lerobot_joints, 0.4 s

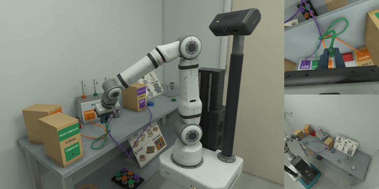R joints 38 -3 125 -38 49 84, 316 -331 971, -9 -52 -85, 99 -16 -1, 15. Torso joints 350. Base. Camera 823 435 1370, -69 -67 -29, -69 73 -4
{"j1.pos": 37.9, "j2.pos": -3.3, "j3.pos": 124.7, "j4.pos": -38.1, "j5.pos": 49.3, "j6.pos": 84.4, "grip.pos": 13, "t1.pos": 349.5, "forward.pos": 0.0, "left.pos": 0.0, "turn_left.pos": 0.0}

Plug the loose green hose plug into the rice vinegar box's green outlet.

{"j1.pos": 28.7, "j2.pos": 1.7, "j3.pos": 122.9, "j4.pos": -38.3, "j5.pos": 45.6, "j6.pos": 84.5, "grip.pos": 0, "t1.pos": 349.5, "forward.pos": -0.1, "left.pos": 0.0, "turn_left.pos": 0.0}
